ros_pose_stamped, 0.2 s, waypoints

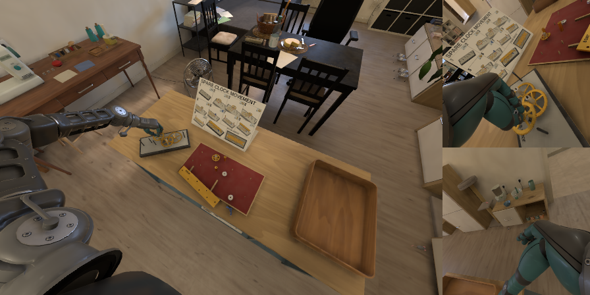R 254 -553 293, 78 25 -57, 9 -95 -29, 96, tips 15 -12 123, 21 106 124, 4 106 125, -13 107 122. L 408 640 98, 7 7 -100, -82 57 -2, 1, tips 14 -37 124, 24 -50 125, 5 -56 125, -10 -43 56. Base. Head 36 59. Camera 215 40 787, 42 31 -85, 59 -81 0
right_pose: {position: {x: 0.2545, y: -0.5532, z: 0.2926}, orientation: {x: -0.887, y: 0.022, z: -0.437, w: 0.151}}
right_gripper: {position: 0.0960}
right_thumb: {thumb_x: 0.0149, thumb_y: -0.0120, thumb_z: 0.1231}
right_index: {index_x: 0.0211, index_y: 0.1056, index_z: 0.1242}
right_middle: {middle_x: 0.0039, middle_y: 0.1063, middle_z: 0.1253}
right_ring: {ring_x: -0.0126, ring_y: 0.1067, ring_z: 0.1216}
left_pose: {position: {x: 0.4084, y: 0.6399, z: 0.0981}, orientation: {x: -0.466, y: 0.883, z: 0.012, w: 0.048}}
left_gripper: {position: 0.0014}
left_thumb: {thumb_x: 0.0142, thumb_y: -0.0368, thumb_z: 0.1236}
left_index: {index_x: 0.0235, index_y: -0.0501, index_z: 0.1253}
left_middle: {middle_x: 0.0055, middle_y: -0.0563, middle_z: 0.1251}
left_ring: {ring_x: -0.0099, ring_y: -0.0433, ring_z: 0.0556}
base: {forward: 0.0000, left: 0.0000, turn_left: 0.000}
head: {pan: 0.629, tilt: 1.024}

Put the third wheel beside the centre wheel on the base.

right_pose: {position: {x: 0.2545, y: -0.5531, z: 0.2926}, orientation: {x: -0.887, y: 0.022, z: -0.437, w: 0.151}}
left_pose: {position: {x: 0.4072, y: 0.6416, z: 0.0821}, orientation: {x: -0.466, y: 0.883, z: 0.013, w: 0.049}}
left_gripper: {position: 0.0000}
left_thumb: {thumb_x: 0.0139, thumb_y: -0.0448, thumb_z: 0.1209}
left_index: {index_x: 0.0233, index_y: -0.0480, index_z: 0.1239}
left_middle: {middle_x: 0.0060, middle_y: -0.0497, middle_z: 0.1224}
left_ring: {ring_x: -0.0099, ring_y: -0.0428, ring_z: 0.0560}
head: {pan: 0.628, tilt: 1.024}
